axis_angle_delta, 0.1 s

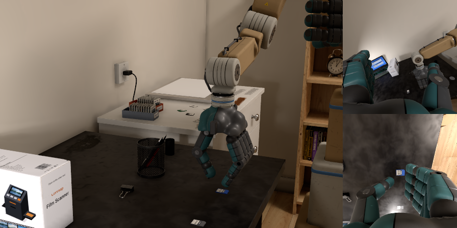R 557 -317 804, 1 2 -100, 1 100 2, 31, tips 0 -30 180, 43 27 184, 14 27 184, -14 27 184, -43 27 184. L 628 -90 1191, 4 -100 -7, -92 -1 -39, 156, tips 0 97 180, 43 -93 183, 14 -93 183, -14 -93 183, -43 -93 183. Camera 1678 13 1282, -89 -38 -27, -39 92 0

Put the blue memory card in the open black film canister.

right position: -0.3 0.1 -0.7; gripper: 3.2; thumb: 0.0 0.0 0.0; index: 0.0 0.0 -0.1; middle: 0.0 0.0 -0.1; ring: 0.0 0.0 -0.1; little: 0.0 0.0 -0.1
left position: 0.0 0.0 0.0; rotation: -0.63 -0.78 0.01 0.1
